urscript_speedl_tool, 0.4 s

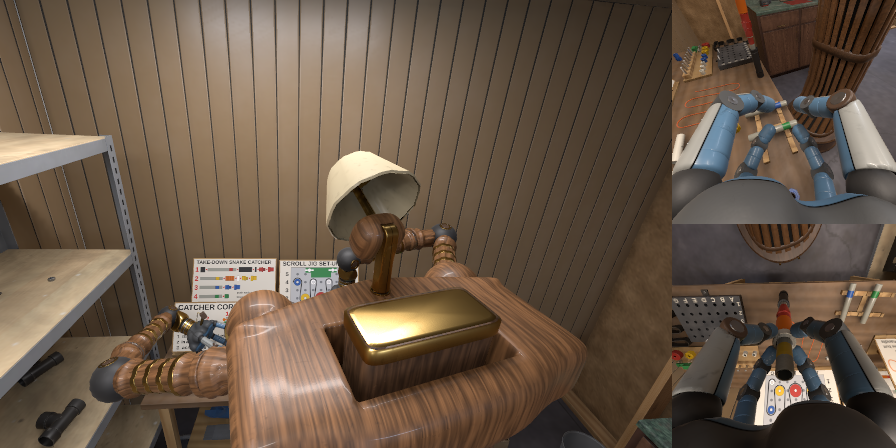R 70 806 937, 0 100 0, -76 0 65, 33, tips 0 -26 179, 26 0 179, 0 27 179, -26 0 178. L -352 942 925, 91 33 -24, 1 -61 -79, 45, tips 0 32 178, 31 0 177, 0 -33 178, -33 0 178. Base. Camera 1127, 2 39 92, 100 -5 0

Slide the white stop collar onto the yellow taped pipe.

speedl(in_tool([-0.001, 0.000, -0.090, 0.00, 0.00, 0.00]), a=5) # right
rq_move(189) # right
set_thumb([0.000, -0.024, 0.000]) # right
set_index([0.026, -0.001, 0.001]) # right
set_middle([0.000, 0.021, 0.000]) # right
set_ring([-0.026, 0.000, 0.001]) # right
speedl(in_tool([-0.118, -0.030, -0.164, 0.50, -0.85, 0.24]), a=5) # left
rq_move(201) # left
set_thumb([0.000, 0.007, 0.002]) # left
set_index([0.008, 0.000, 0.002]) # left
set_middle([-0.001, -0.008, 0.003]) # left
set_ring([-0.008, 0.000, 0.003]) # left
set_base([0.000, 0.000, 0.000])
